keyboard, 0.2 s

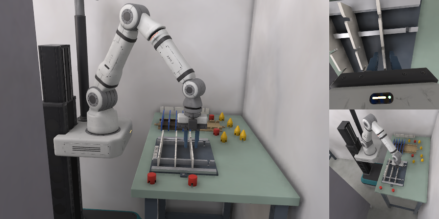R 113 424 1012, 0 100 0, 100 0 -5, 29. Camera 458, 1 27 96, 100 -2 0

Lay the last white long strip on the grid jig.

> r1
